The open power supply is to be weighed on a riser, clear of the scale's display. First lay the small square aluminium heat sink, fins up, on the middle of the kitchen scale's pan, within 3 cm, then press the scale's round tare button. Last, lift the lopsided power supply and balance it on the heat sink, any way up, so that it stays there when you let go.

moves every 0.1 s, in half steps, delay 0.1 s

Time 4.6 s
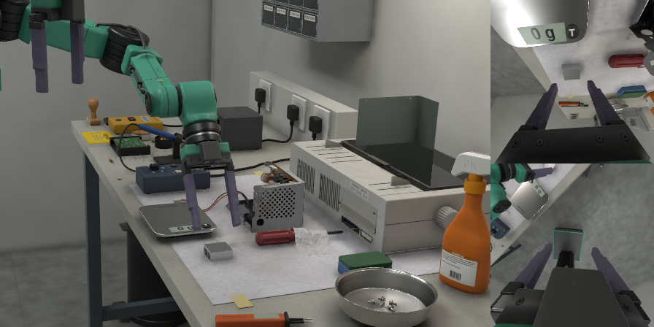C516 R428557548500600500459500409080e376510500 L493618553520582447593500536060e438555645

hold
hold
L498512496500500498500
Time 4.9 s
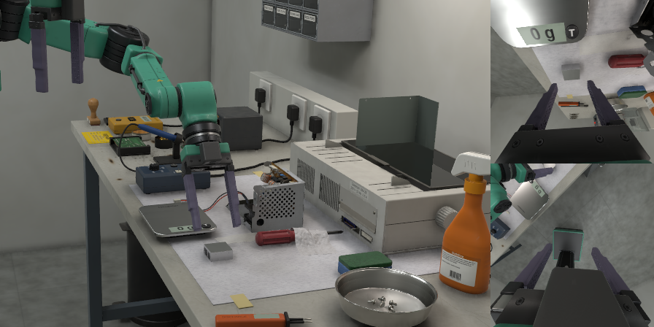C516 R428557549500600500459500409080e376510500 L493618553520582447593500536060e438555645

L499528492
L501538490
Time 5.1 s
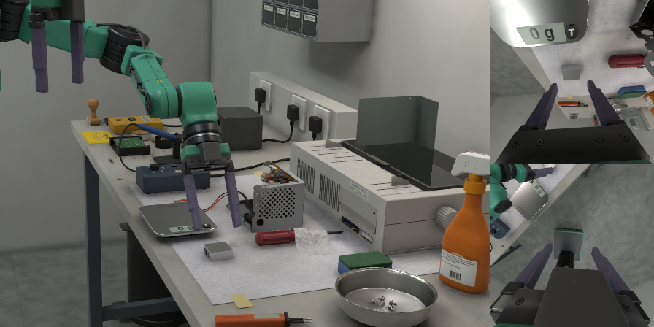C516 R428557549500600500459500409080e376510500 L493619553521582446593500536060e438555645

L503540490
L501532492
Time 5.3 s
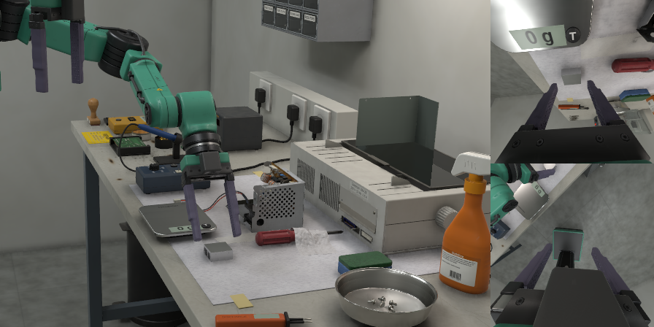C516 R428557549500600500459500409080e376510500 L493623552521582446593500536060e438557643

L500518496
hold
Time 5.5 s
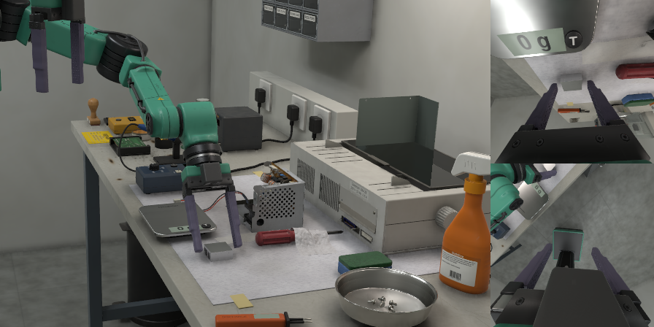C516 R428557548500600500459500409080e376510500 L494627550521582446593500535060e437559640

L498500500
hold
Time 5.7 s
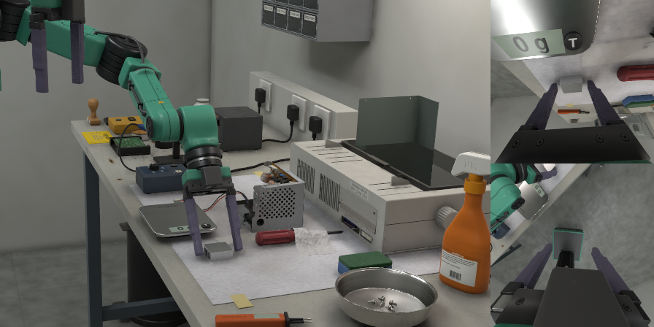C516 R428557549500600500459500409080e376510500 L494628550521582446593500536060e437559640

hold
L496498500500500500460
L496498500500500500460
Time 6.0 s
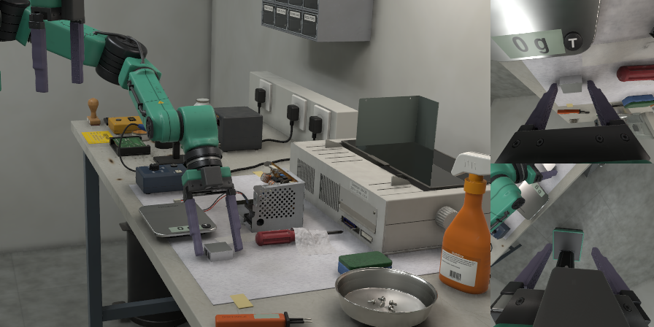C516 R428557548500600500459500409080e376510500 L494628550521582446593500536060e437559640

L498498500500500500460
L498498500500500500490
